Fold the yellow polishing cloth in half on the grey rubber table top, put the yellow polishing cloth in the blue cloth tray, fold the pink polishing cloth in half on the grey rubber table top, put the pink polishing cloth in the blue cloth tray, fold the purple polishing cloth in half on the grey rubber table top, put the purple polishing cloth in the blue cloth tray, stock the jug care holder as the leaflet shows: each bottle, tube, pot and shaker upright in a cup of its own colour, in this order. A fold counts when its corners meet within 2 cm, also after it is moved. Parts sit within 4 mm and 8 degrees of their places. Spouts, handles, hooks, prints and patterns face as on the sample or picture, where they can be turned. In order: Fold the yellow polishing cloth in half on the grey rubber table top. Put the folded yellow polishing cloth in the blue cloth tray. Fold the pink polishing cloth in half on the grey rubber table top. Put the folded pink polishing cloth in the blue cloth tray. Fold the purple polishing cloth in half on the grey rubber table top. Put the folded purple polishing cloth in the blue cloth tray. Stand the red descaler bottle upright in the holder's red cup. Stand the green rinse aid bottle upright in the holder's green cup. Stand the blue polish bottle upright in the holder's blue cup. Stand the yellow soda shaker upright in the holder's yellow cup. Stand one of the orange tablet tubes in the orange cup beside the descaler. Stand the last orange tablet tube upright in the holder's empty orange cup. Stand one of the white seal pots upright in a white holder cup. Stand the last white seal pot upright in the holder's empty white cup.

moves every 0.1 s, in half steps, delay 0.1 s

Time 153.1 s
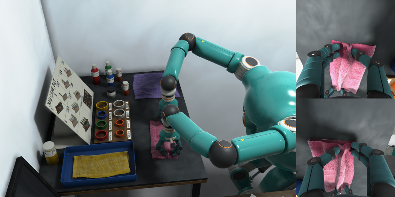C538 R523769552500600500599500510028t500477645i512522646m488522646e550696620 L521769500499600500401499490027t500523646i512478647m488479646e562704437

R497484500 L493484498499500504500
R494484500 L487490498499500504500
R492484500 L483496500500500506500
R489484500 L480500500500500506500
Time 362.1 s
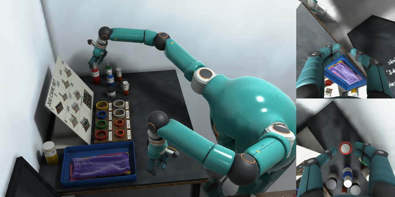C538 R423742647463591520547500588044t500469645i512530646m488530646e518699629 L507735448500600500445500417025t500521645i512480646m488479646e569687407

R497508500
hold
hold
hold
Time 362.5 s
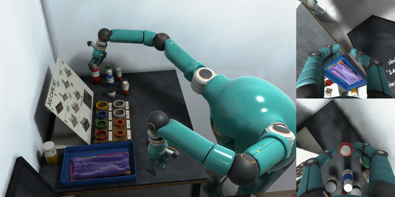C538 R422744647463591520547500588044t500469645i512530646m488530646e518699629 L507735448500600500445500417025t500521645i512480646m488479646e569687407

hold
Rt500504500i500496500m500496500
Ri500495500
Rt500504500m500496500
Rt500504500i500495500m500496500
Rt500504500i500495500m500496500
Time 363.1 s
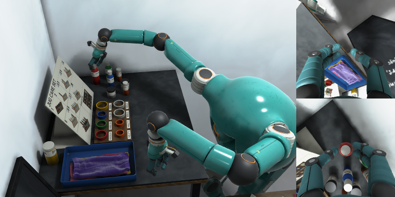C538 R422744647463591520547500588036t500473645i512525646m488526646e518699629 L507735448500600500445500417025t500521645i512480646m488479646e569687407

Rt500504500i500495500m500496500
Rt500504500i500495500m500496500
Rt500504500i500495500m500496500
Rt500504500i500495500m500496500
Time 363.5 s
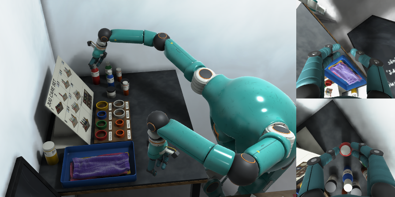C538 R422744647463591520547500588026t500478645i512520646m488522646e518699629 L507735448500600500445500417025t500521645i512480646m488479646e569687407

Rt500504500i500495500m500496500
Rt500504500i500495500m500496500
Rt500502500i500495500m500496500
Rt500499500i500500499m500496500
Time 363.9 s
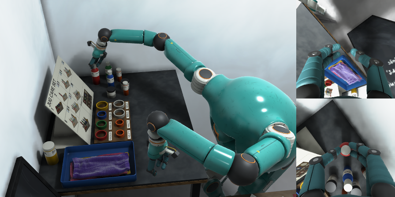C538 R422744647463591520547500588018t500481645i512515647m488517646e518699629 L507735448500600500445500417025t500521645i512480646m488479646e569687407

Ri500501500m500499500
Rt500506498i500496498m500498499
Rt500511496i500492497m500495498
Rt500509497i500493498m500496498
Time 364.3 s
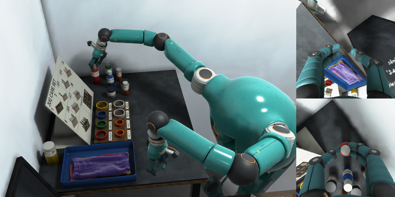C538 R422744647463591520547500588018t500481645i512515646m488516646e518699629 L507735448500600500445500417025t500521645i512480646m488479646e569687407

Rt500508497i500493498m500495498
Rt500508497i500492498m500494498
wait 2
Rt500509497
hold
Ri500492497
Rt500510497m500494498
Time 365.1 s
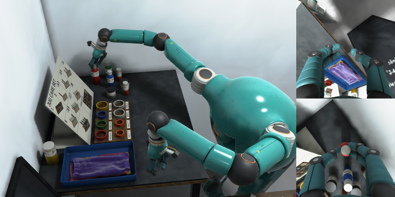C538 R422744647463591520547500588016t500482645i512514647m488516646e518699629 L507735448500600500445500417025t500521645i512480646m488479646e569687407

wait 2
Ri500491497m500493498
Rt500510496
Rt500511496
hold
R500498500i500490496m500492497
R500490500
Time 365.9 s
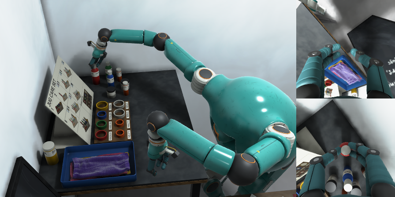C538 R422744647463591520547500588016t500482645i512514647m488516646e518699629 L507735448500600500445500417025t500521645i512480646m488479646e569687407

R499480499t500512496
R499470499
R501464499
R503460492
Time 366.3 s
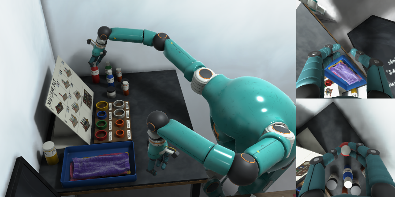C538 R422740647463591520547500588015t500483645i512514646m488516646e517699628 L507735448500600500445500417025t500521645i512480646m488479646e569687407

R506460480
R512462455
R518466432
R521478424
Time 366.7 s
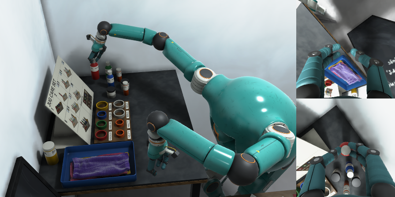C538 R423732642463591520547500588015t500483645i512514646m488516646e517698628 L507735448500600500445500417025t500521645i512480646m488479646e569687407

R520490425
R520496425
R521496424
R523498425
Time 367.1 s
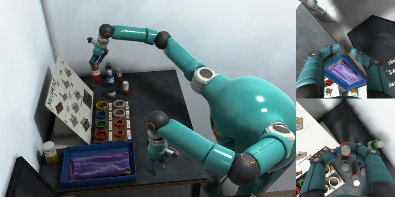C538 R428728626462590521547500588015t500483645i512514646m488516646e519697629 L507735448500600500445500417025t500521645i512480646m488479646e569687407

R521498427
R521500424
R521500424
R523500425
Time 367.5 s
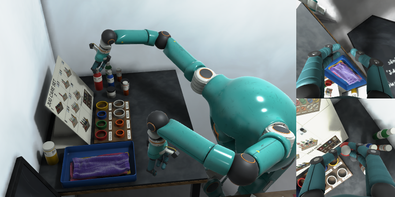C538 R433728607462590521548500588015t500483645i512514646m488516646e518697628 L507735448500600500445500417025t500521645i512480646m488479646e569687407

R524500427
R524500427
R524502427
R522502428e479490476
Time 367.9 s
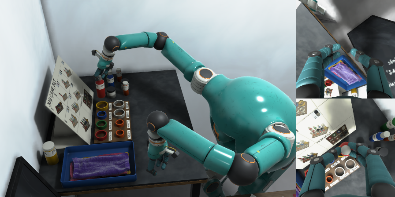C538 R438728593462590521548500588015t500483645i512514646m488516646e515697626 L507735448500600500445500417025t500521645i512480646m488479646e569687407

R522502428
R525498423
R524504424 L500500500
R521504427
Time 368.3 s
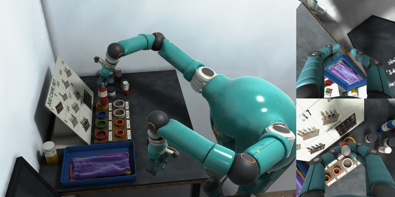C538 R443729577462590521547500588015t500483645i512514646m488516646e510695621 L507735448500600500445500417025t500521645i512480646m488479646e569687407

R521504427
R523502425499500499500
R521504424e471488456
R518506427e473484451
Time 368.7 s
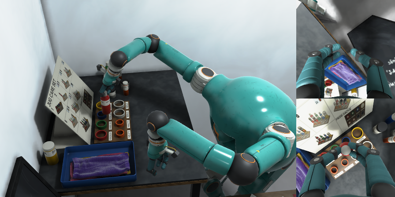C538 R447730560462590520548500588015t500483645i512514646m488516646e504694613 L507735448500600500445500417025t500521645i512480646m488479646e569687407

R518504430
R518506435
R515506441
R512504452
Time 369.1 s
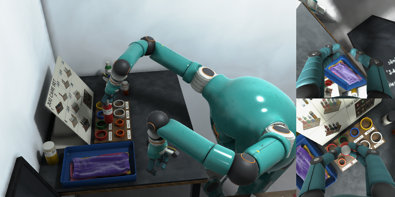C538 R451731545463590521548500588015t500483645i512514646m488516646e498691603 L507735448500600500445500417025t500521645i512480646m488479646e569687407

R509504461
R506502472
R506502480
hold
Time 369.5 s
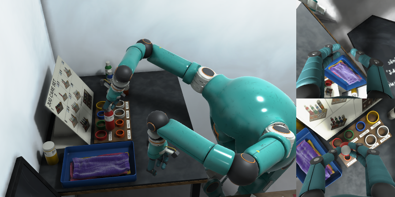C538 R454732536463590520548500588015t500483645i512514646m488516646e495691596 L507735448500600500445500417025t500521645i512480646m488479646e569687407

R500500497
hold
hold
R494498497
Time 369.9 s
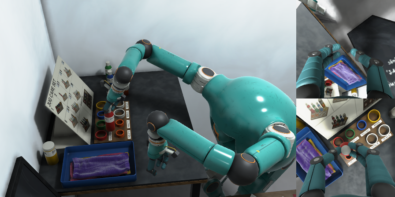C538 R454732535463591520548500588015t500483645i512514646m488516646e494691595 L507735448500600500445500417025t500521645i512480646m488479646e569687407

R486498494
R476500490
R471502487
R469504485
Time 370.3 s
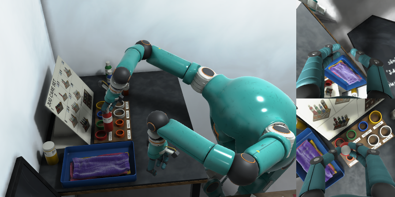C538 R451732534463591520548500588015t500483645i512514646m488516646e493691593 L507735448500600500445500417025t500521645i512480646m488479646e569687407

R469504485
R473504487
R479506490
R486506494
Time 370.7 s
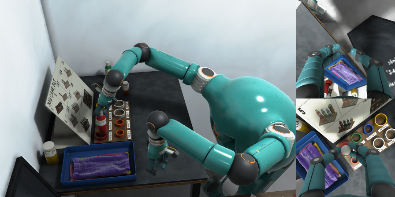C538 R444733530463591520548500588015t500483645i512514646m488516646e491692587 L507735448500600500445500417025t500521645i512480646m488479646e569687407

R493502496
R497500497
hold
hold
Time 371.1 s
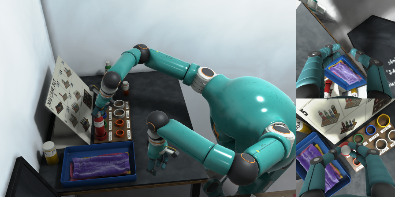C538 R442734529463591520547500588015t500483645i512514646m488516646e491692587 L507735448500600500445500417025t500521645i512480646m488479646e569687407

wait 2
R501498501
hold
R501498501
hold
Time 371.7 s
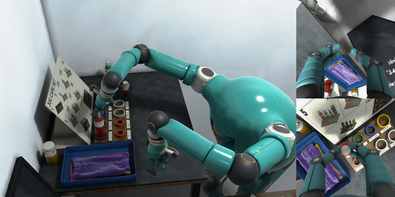C538 R442734530463591520548500588015t500483645i512514646m488516646e491692587 L507735448500600500445500417025t500521645i512480646m488479646e569687407

R500498500
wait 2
R500502500
R500504500
R500506500
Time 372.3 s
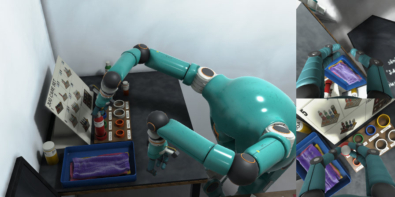C538 R442735530463591520548500588015t500483645i512514646m488516646e491692587 L507735448500600500445500417025t500521645i512480646m488479646e569687407

R500506500
R501506501
R501506501t500512495i500489495
R500506500e501494499
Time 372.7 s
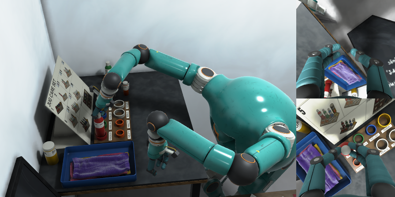C538 R442736530463590520548500588015t500483645i512514646m488516646e491693587 L507735448500600500445500417025t500521645i512480646m488479646e569687407

R501506499
R501504499
R500506500
R500508500
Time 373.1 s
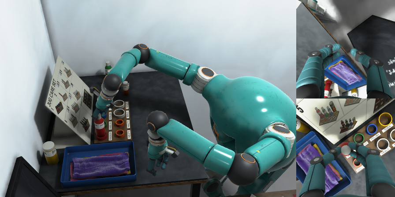C538 R442737530463591520548500588015t500483645i512514646m488516646e491692587 L507735448500600500445500417025t500521645i512480646m488479646e569687407

R500508500
R500508500
R500506500
R500506500
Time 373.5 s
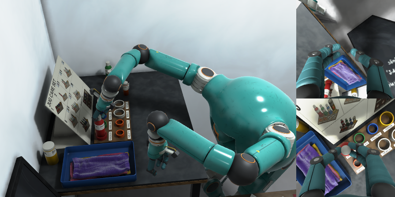C538 R442739530463590520548500588015t500483645i512514646m488516646e491693588 L507735448500600500445500417025t500521645i512480646m488479646e569687407

R500506500
hold
R500504500
R500500500
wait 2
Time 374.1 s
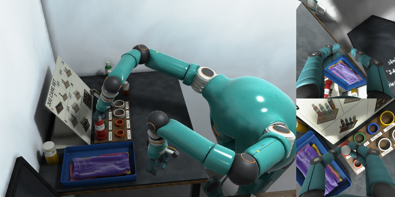C538 R442740530463591520548500588015t500483645i512514646m488515646e491693588 L507735448500600500445500417025t500521645i512480646m488479646e569687407

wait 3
R501500501t500506498i500494498m500496499
Rt500499500i500499500m500499500
Rt500499500i500502500m500502500
Rt500498500i500503500m500503500
Rt500497500i500504500m500504500
Rt500492500i500510500m500509500
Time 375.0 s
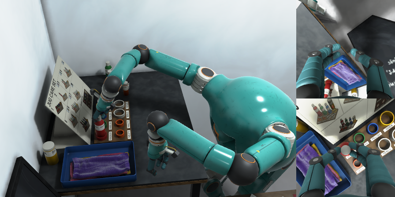C538 R442740530463591520548500588019t500481645i512516646m488517646e491693588 L507735448500600500445500417025t500521645i512480646m488479646e569687407

Rt500490500i500512500m500510500
Rm500509500
hold
hold
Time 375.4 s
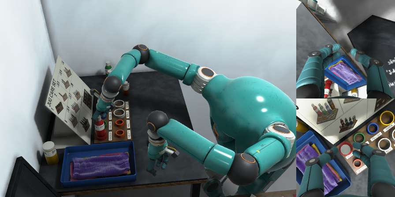C538 R442740530463590520548500588038t500471646i512526647m488526646e491693588 L507735448500600500445500417025t500521645i512480646m488479646e569687407

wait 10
R499500499
hold
hold
hold
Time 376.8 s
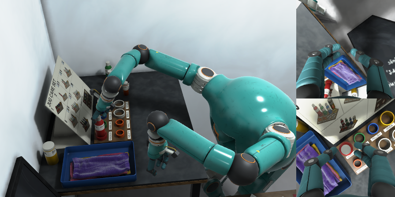C538 R442740530463590520548500588042t500470646i512529646m488529646e491693588 L507735448500600500445500417025t500521645i512480646m488479646e569687407

R504490496
R507478493
R510466493
R513460502501502499500
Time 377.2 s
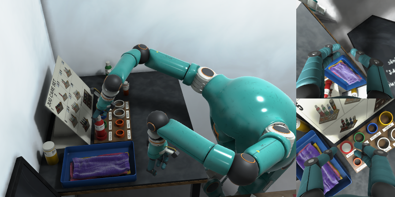C538 R443737529463591520547500588042t500470646i512529646m488529646e491693587 L507735448500600500445500417025t500521645i512480646m488479646e569687407

R518456524501508499500
R520460550500514500500
R516472571500516500500
R510486582500516500500
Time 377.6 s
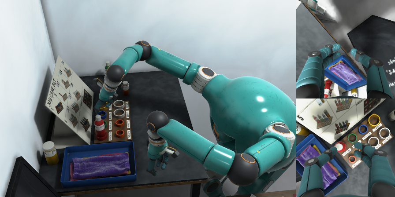C538 R447728536464591523554500584042t500470646i512529646m488529646e493690590 L507735448500600500445500417025t500521645i512480646m488479646e569687407

R506496586501514501500
R503500589501514501500
R501502591503514500500
R500502592503514500500
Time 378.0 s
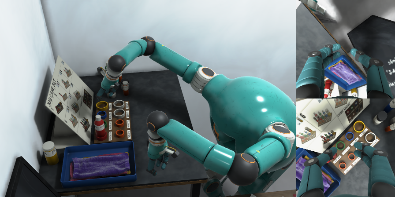C538 R448727558467590528564500577042t500470646i512529646m488529646e500692607 L507735448500600500445500417025t500521645i512480646m488479646e569687407

R500500592501514501500
R498500593501514501500
R497502592501514501500
R496502593501514501500
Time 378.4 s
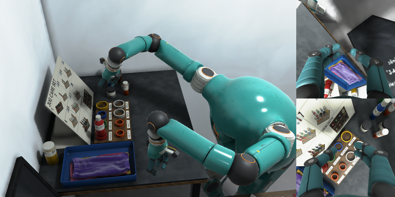C538 R448727579469590532572500570042t500470646i512529646m488529646e508694619 L507735448500600500445500417025t500521645i512480646m488479646e569687407

R496502593501514501500
R494502592501514501500
R494502592501512501500
R494504592503512500500
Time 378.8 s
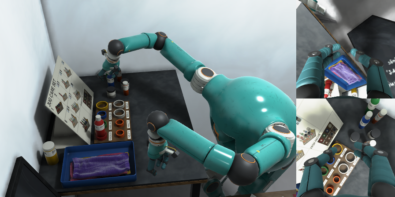C538 R447728599472589535578500562042t500470646i512529646m488529646e516697627 L507735448500600500445500417025t500521645i512480646m488479646e569687407

R496506590503512500500
R494508589501512501500
R493510590501512501500e526512522
R494512589501512501500e524514519
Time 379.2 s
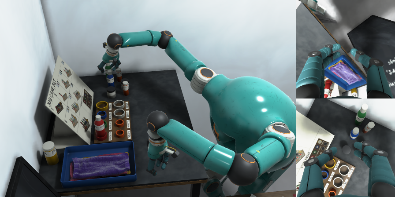C538 R446729617475589539583499556042t500470646i512529646m488529646e522697631 L507735448500600500445500417025t500521645i512480646m488479646e569687407

R494514589503512503500
R494516589504512501500
R493516582503512500500
R493516573501510501500
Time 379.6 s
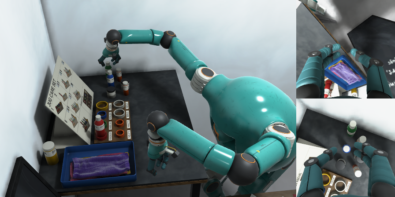C538 R445733636478588542588499548042t500470646i512529646m488529646e526699635 L507735448500600500445500417025t500521645i512480646m488479646e569687407

R495512564501508501500
R495510552501506501500
R495508538501506501500
R497506525
